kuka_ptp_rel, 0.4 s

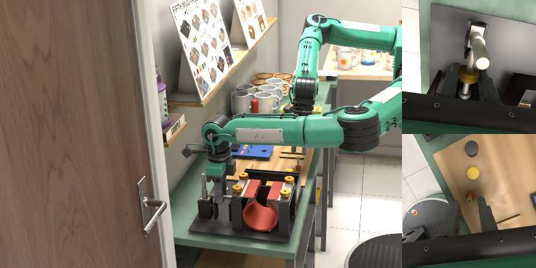R joints 102 -13 -107 89 98 -57 21, 425 269 84, 4 26 -97, 99 -17 -1, 27. L joints 95 75 -101 77 92 -84 8, 569 639 88, 1 0 -100, 9 -100 0, 29. Torso joints 567. Base. Camera 69 1851 849, 38 -84 -39, -92 -38 -7

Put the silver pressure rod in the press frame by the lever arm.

L: PTP_REL {A1 -0.29, A2 0.56, A3 -0.02, A4 0.76, A5 -0.13, A6 0.36, A7 0.22}
L: GRIP(19.2)
